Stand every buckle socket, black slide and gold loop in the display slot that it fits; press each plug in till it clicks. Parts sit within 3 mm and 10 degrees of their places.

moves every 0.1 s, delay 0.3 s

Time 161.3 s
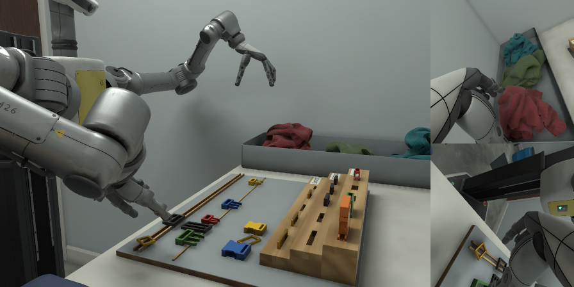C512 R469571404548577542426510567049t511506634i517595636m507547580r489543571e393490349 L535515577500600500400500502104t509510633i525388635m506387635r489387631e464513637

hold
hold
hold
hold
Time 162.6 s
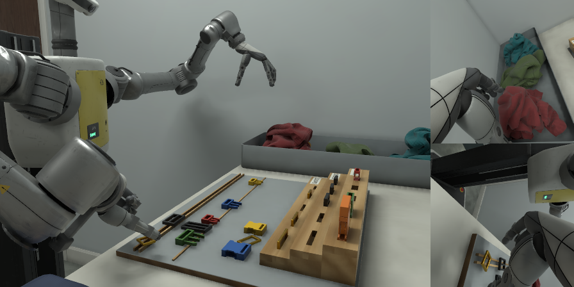C512 R467576404553571547438495578049t511506634i517595636m507547580r489543571e391488349 L535515577500600500400500502104t509510633i525388635m506387635r489387631e464513637

Rt502509500i500489500
Rt502509500i500496500
R499499500t500502500i499496500
Rt500501500i500498500
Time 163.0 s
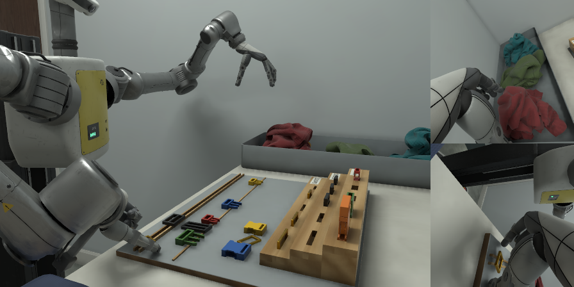C512 R467582404553570547437496577038t512513634i517587636m507547580r489543571e396489348 L536515577500600500400500502104t509510633i525388635m506387635r489387631e464513637

Rt500501500
Rt500503500
Rt500503499i500493499m500500499r500500499
Rt501508499i501489498m500500497r500500497
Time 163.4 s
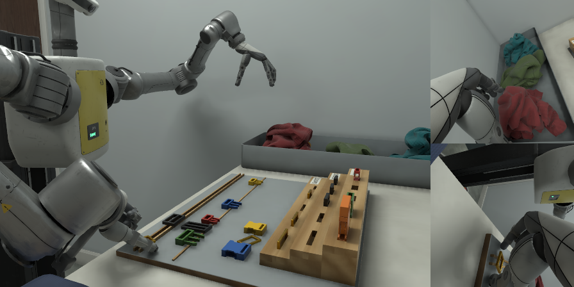C512 R467582404553570547437496578030t513518634i516581636m507547580r489543571e396489348 L536515577500600500400500502104t509510633i525388635m506387635r489387631e464513637

Rt501511498i501486497m500500496
Rt501510499i501489498r500500497
Rt500509499m500500497r500500497
Rt500506499m500500497r500500497
R499498501t500505499i500497500m500500497r500500497
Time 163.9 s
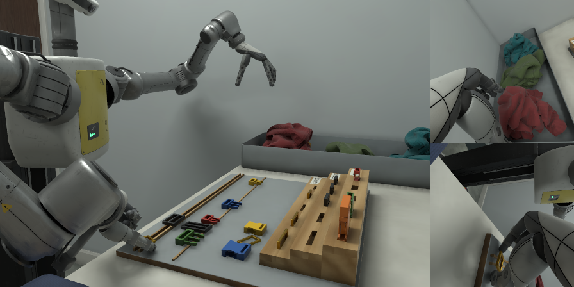C512 R467582404553570547437496578019t514524633i517571634m507547577r489543569e396489348 L536515577500600500400500502104t509510633i525388635m506387635r489387631e464513637

R499495501t500505499i500496499m500500497r500501497
R502488503t500503500i500496500m500500497r500501497
R508480507499500500500t499501500i500497500r500501498
R517475513493494500500t499502500r500501499
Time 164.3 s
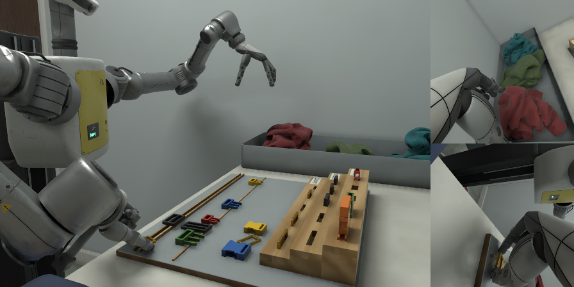C512 R467582404553570547437496578015t515527633i517569634m507547574r489543565e396489348 L536515577500600500400500502104t509510633i525388635m506387635r489387631e464513637

R527472520483485498500t500504499i500496499r500501501
R536474526476479497500t500504499i500495499m500500501
R541477530474478497500t500506499i501494499
R544480532475479497500t500507499i501493498m500501500
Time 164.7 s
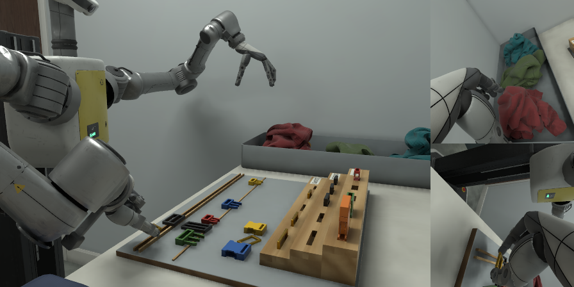C512 R470575406552572546435499576016t515527634i517569635m507547571r489545562e396488349 L535515577500600500400500502104t509510633i525388635m506387635r489387631e464513637

R545483534477481497500t500508499i501492498m500501499r500500498e586499514
R546486535478482497500t500509498i501491497m500501498r500501498
R547488536479482497500t500510498i501490497m500501498r500501497
R548490537479483497500t500511498
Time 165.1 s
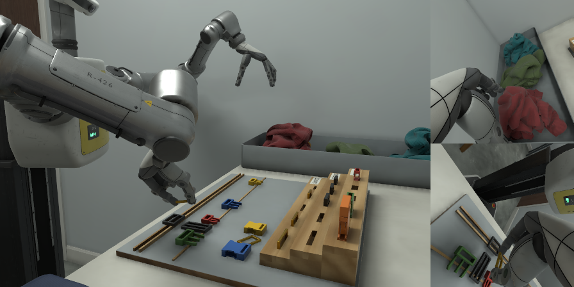C512 R487566418543584533416525548015t515527634i517568635m507547571r489546564e421488349 L536515577500600500400500502104t509510633i525388635m506387635r489387631e464513637

R547492537479483497500t500511498m500500498
R547494536479483497500t500511498e570486562
R547496536480483497500t500510497i502490497e562486568
R547498536479483497500t500510497
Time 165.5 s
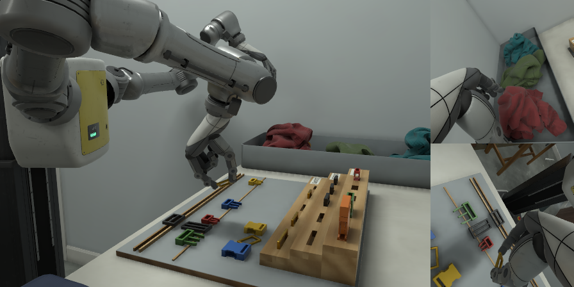C512 R507561433541590516409539514015t515527634i517568635m507549569r489546561e457486363 L536515577500600500400500502104t509510633i525388635m506387635r489387631e464513637

R546500535479482497500t500510497
R546502534478482497500t499510498
R545504533478481497500t499510498
R544507532477480497500t499510498
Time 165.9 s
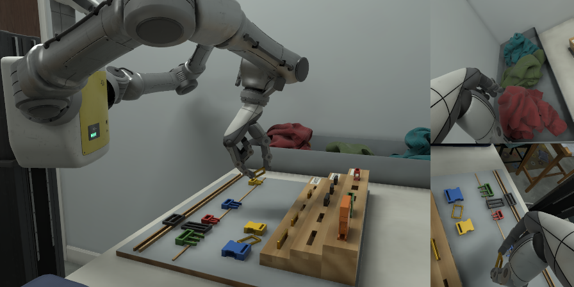C512 R527560448542591500411541479015t515527634i517568635m507548567r489546560e483480391 L536515578500600500400500502104t509510633i525388635m506387635r489387631e464513637

R542510531475479496500t499511498
R538514528474477496500t499511498
R534518525472476496500t499510498
R526520518475478496500t499510498
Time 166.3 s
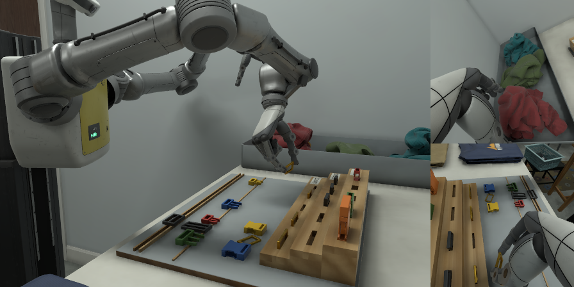C512 R547561463548586484424532443015t515527634i517567635m507548567r489546560e497482424 L536515578500600500400500502104t509510633i525388635m506387635r489387631e464513637

R516521510482484497500t499510498
R507517503490491498500t499510498
R502509498t499511498
Rt499509498i501492498
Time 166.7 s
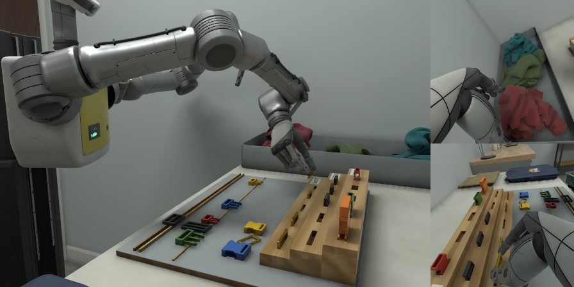C512 R562568474560574470448508415015t515527634i517567635m507548567r489546560e500490454 L536515578500600500400500502104t509510633i525388635m506387635r489387631e464513637

Rt498505499i500495499m500500501
Rt498504499i500496499m500500502r500499502
Rt498504499m499499503
Rt499504499m499499503r500499503
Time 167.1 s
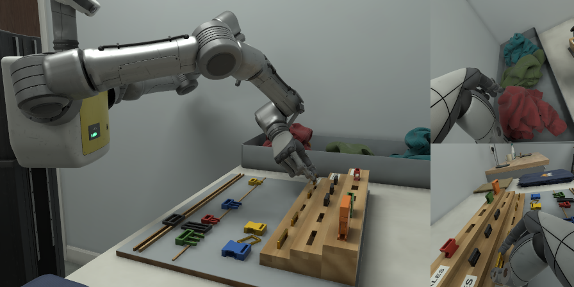C512 R564572475564570469455501411015t515527634i517567635m507548567r489546560e500493459 L536515578500600500400500502104t509510633i525388635m506387635r489387631e464513637

R498500497t499504499
R498500496t499504499m500500502
Rt499504499
Rt499505499
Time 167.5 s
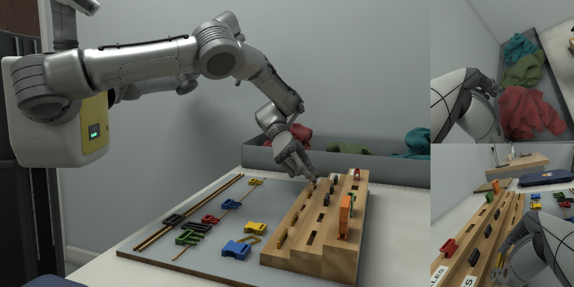C512 R564572475564571469455501411015t515526634i517568635m507547570r489545562e500493459 L536515578500600500400500502104t509510633i525388635m506387635r489387631e464513637

Rt499505499
Rt499505499
R500500499501501501500t498505499
R500501499502501502500t498505499
R500503499t498505499
R500504499501500500500t498505499
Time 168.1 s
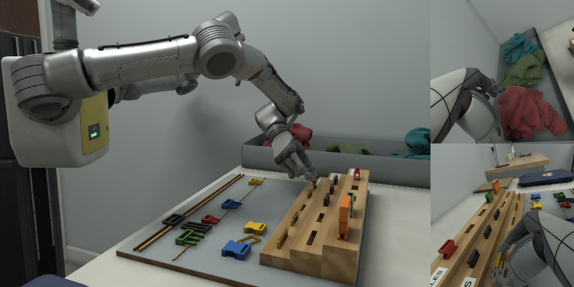C512 R564572474564571469455501411015t515526634i517568635m507547572r489545564e500493458 L536515578500600500400500502104t509510633i525388635m506387635r489387631e464513637

R499506499501500500500t498505499
R499507499t498505499
R499506499t498505499
Rt498505499
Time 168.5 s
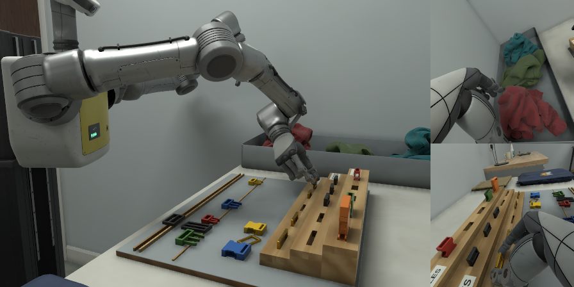C512 R565574474562572470454502411015t515526634i517568635m507547572r489545564e501495458 L536515578500600500400500502104t509510633i525388635m506387635r489387631e464513637

Rt498504499
Rt498506499i501495499
Rt499505499
Rt499502500i500498500
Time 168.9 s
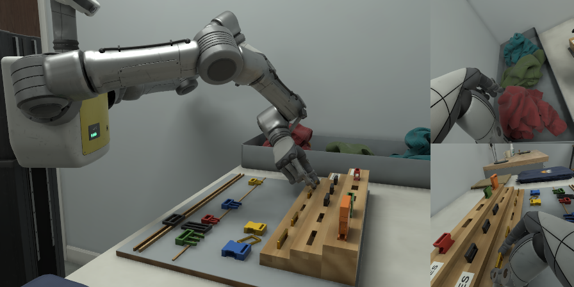C512 R565576474562573470454502411015t515526634i517568635m507547572r489545564e501496458 L535515578500600500400500502104t509510633i525388635m506387635r489387631e464513637

Rt500499500i499500500
hold
Rt500499500i500501500
Rt500498500
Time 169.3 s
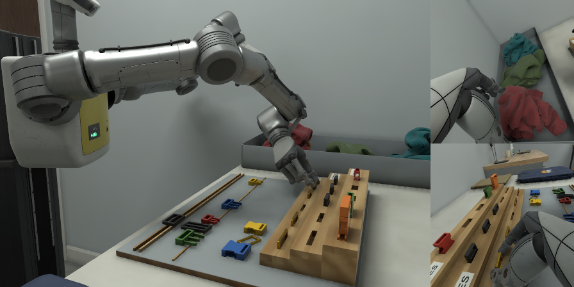C512 R565576474562573470454502411016t515526634i517569635m507547572r489545564e501496458 L536515578500600500400500502104t509510633i525388635m506387635r489387631e464513637

Rt499497500i500502500
Rt499493500i500506499m500500501r500500501
Rt498488500i500511500m500500502r500499504
Rt497483500i500514500m500500502r500499505
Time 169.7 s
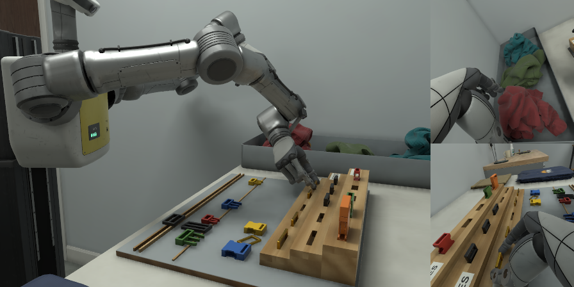C512 R565576474562573470454502411017t515526634i517570635m507547572r489545564e501496458 L536515578500600500400500502104t509510633i525388635m506387635r489387631e464513637

Rt497480500i500514501m500500506r500499505
Rt497482499i500509500m500500506r500499504
Rt498486499
Rm500500502
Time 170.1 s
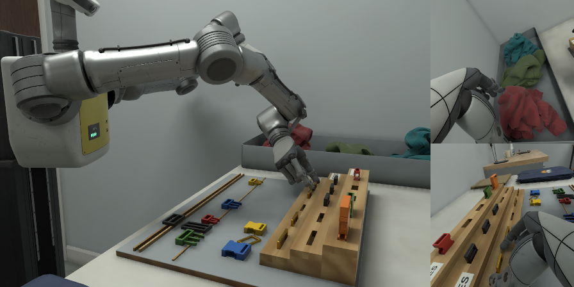C512 R565576474562573470454502411033t513516633i517583635m507547574r489544568e501496458 L535515578500600500400500502104t509510633i525388635m506387635r489387631e464513637

hold
Rt500497500
Rt500498500
Rt500499500
Rt500500501
Rt500501501
Rt500502501
Rt501503500
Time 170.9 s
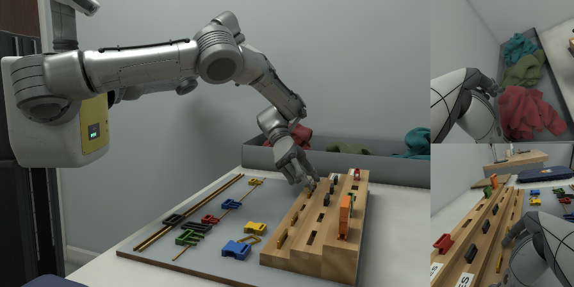C512 R565576474562573470454503411049t511504633i517589635m507547580r489543571e501496458 L535515578500600500400500502104t509510633i525388635m506387635r489387631e464513637

Rt501504500
hold
Rt501505500
Rt501505500
Rt501506500
Rt501506500
Rt501506500
Rt501506500
hold
Rt501505500
R498500499
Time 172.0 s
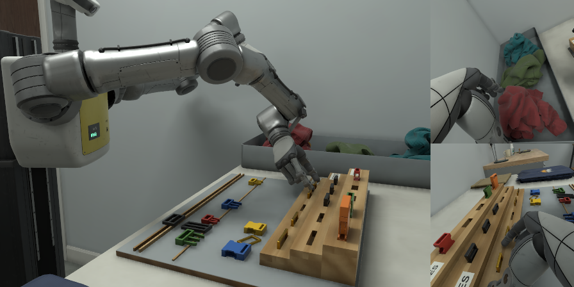C512 R565576475562573471454503411043t512509634i517589635m507547580r489543571e501496458 L535515578500600500400500502104t509510633i525388635m506387635r489387631e464513637

R495496501
R490490503
R486481500t500500501
R483472495t500498500
R476469486503500507500t500498500
R465471477508500518500t500499500
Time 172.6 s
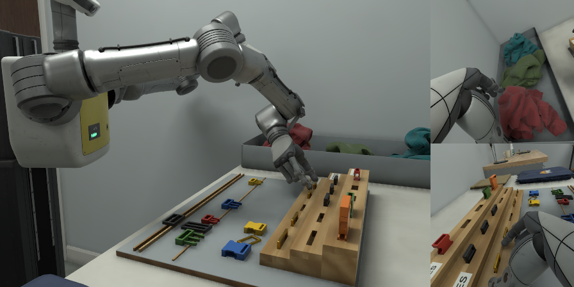C512 R563575475562573470454503411039t513514633i517589635m507547580r489543571e500494458 L536515578500600500400500502104t509510633i525388635m506387635r489387631e464513637

R457477470511500524500e492472446
R452484467512500526500e490479443
R449490467512500526500e489488443
R448495466512500525500e487495443
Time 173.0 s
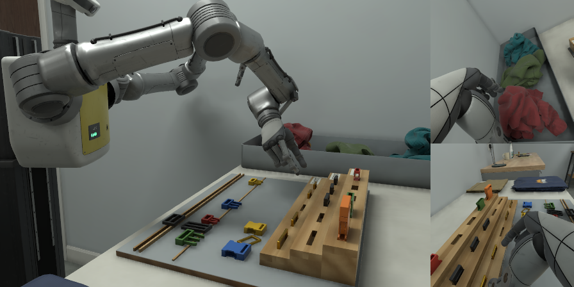C512 R552563471554580474455502411041t512512634i517589635m507547580r489543571e498482446 L535515578500600500400500502104t509510633i525388635m506387635r489387631e464513637

R448499466511500524500
R447501466510500523500
R447504466510500524500
R447508466511500524500
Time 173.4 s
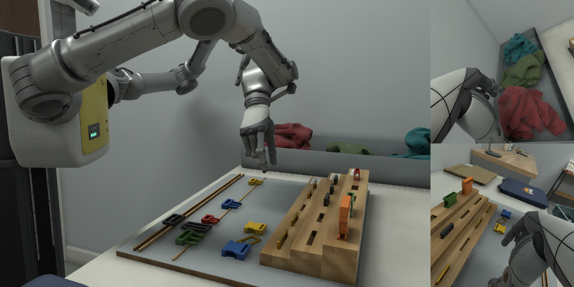C512 R531559457522597490455500410041t512512634i517589635m507547580r489543571e494474421 L536515578500600500400500502104t509510633i525388635m506387635r489387631e464513637

R449511466511500525500
R450514467511501526500
R453518469512501528500e486522467
R456523471513501531500e490520476
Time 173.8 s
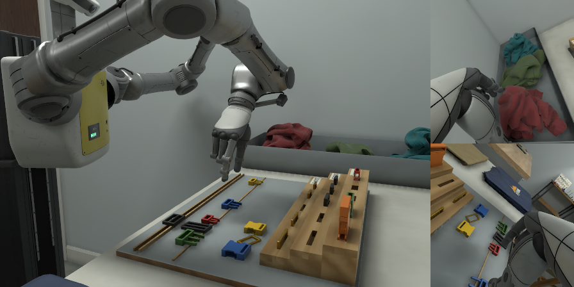C512 R508561444490599504456499410041t512512634i517589635m507547580r489543571e486477399 L536515578500600500400500502104t509510633i525388635m506387635r489387631e464513637

R467525478512500528500e497523485
R480524486510500522500e503527492
R490516493506500514500e506520499
R496507497
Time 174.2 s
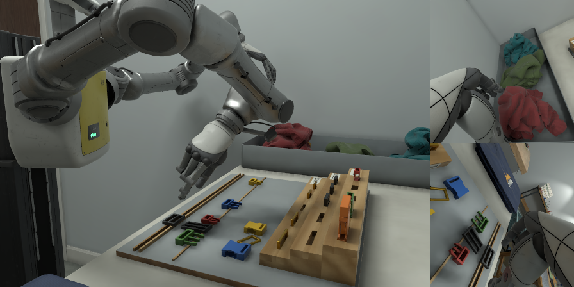C512 R487568431452586520457497410041t512512634i517589635m507547580r489543571e480485384 L535515577500600500400500502104t509510633i525388635m506387635r489387631e464513637

hold
hold
hold
hold
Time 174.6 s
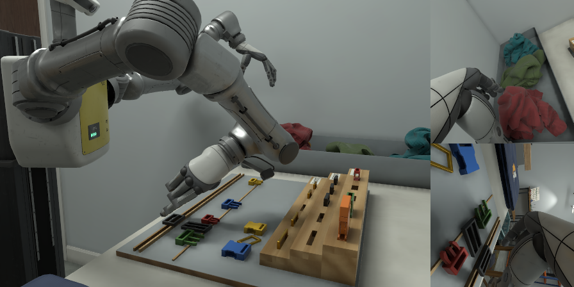C512 R481574428434570527457495410041t512512634i517590635m507547580r489543571e481492382 L536515577500600500400500502104t509510633i525388635m506387635r489387631e464513637

hold
R500499501
hold
hold
hold
